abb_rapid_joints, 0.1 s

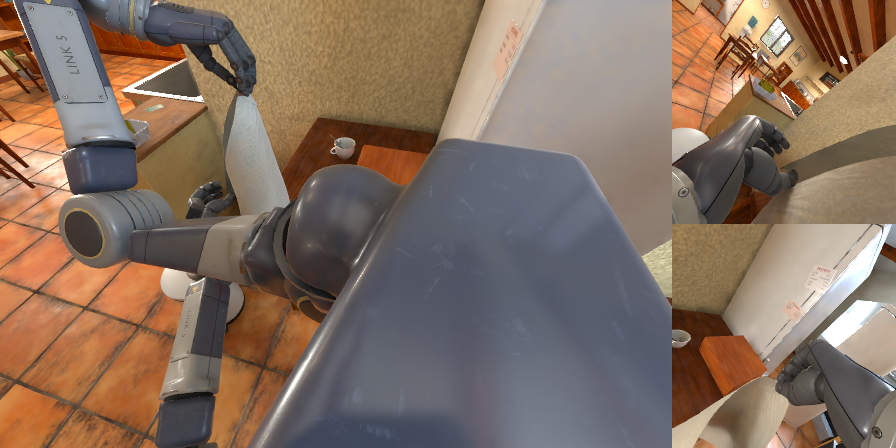R joints 1 90 36 67 -131 -115 48, 336 -484 445, -31 -20 -93, -79 -49 37, 0, tips 14 42 124, 17 56 126, 4 53 126, -12 48 122, -27 50 109. L joints -54 53 -20 40 -49 -13 152, 447 -458 199, -3 -99 -10, -100 3 1, 33, tips 15 -23 125, 21 -71 125, 4 -71 125, -12 -71 122, -28 -73 109. Torso joints 693. Camera 55 -77 620, 17 -62 -76, -96 -27 0
T_ROB_R: MoveAbsJ [1.1,89.9,35.7,66.8,-130.8,-114.6,47.6], vmax, fine, tool0;
T_ROB_R: g_MoveTo 0.0;
T_ROB_R: Set_thumb [13.8,42.3,124.2];
T_ROB_R: Set_index [16.7,56.1,125.5];
T_ROB_R: Set_middle [4.3,53.2,125.5];
T_ROB_R: Set_ring [-12.4,48.1,122.0];
T_ROB_R: Set_little [-27.2,50.2,108.7];
T_ROB_L: MoveAbsJ [-53.6,52.7,-19.7,39.5,-48.9,-12.5,151.6], vmax, fine, tool0;
T_ROB_L: g_MoveTo 33.0;
T_ROB_L: Set_thumb [14.7,-22.9,124.5];
T_ROB_L: Set_index [21.0,-70.5,125.0];
T_ROB_L: Set_middle [3.9,-71.2,125.1];
T_ROB_L: Set_ring [-12.3,-71.3,121.7];
T_ROB_L: Set_little [-27.8,-73.2,109.5];
Set_torso [693.2];

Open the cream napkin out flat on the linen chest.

T_ROB_R: MoveAbsJ [1.2,90.2,35.6,66.5,-130.9,-114.7,47.5], vmax, fine, tool0;
T_ROB_R: Set_thumb [18.9,72.4,109.1];
T_ROB_R: Set_index [20.2,37.8,118.4];
T_ROB_R: Set_middle [4.9,44.6,121.4];
T_ROB_R: Set_ring [-12.3,47.8,121.7];
T_ROB_R: Set_little [-27.1,50.3,108.7];
T_ROB_L: MoveAbsJ [-55.5,53.0,-15.3,38.6,-50.2,-11.7,149.4], vmax, fine, tool0;
T_ROB_L: g_MoveTo 33.1;
T_ROB_L: Set_thumb [14.7,-23.0,123.9];
T_ROB_L: Set_index [20.9,-70.7,125.0];
T_ROB_L: Set_middle [4.2,-70.4,125.1];
T_ROB_L: Set_ring [-12.4,-71.9,121.7];
T_ROB_L: Set_little [-27.7,-73.5,109.6];
Set_torso [691.7];
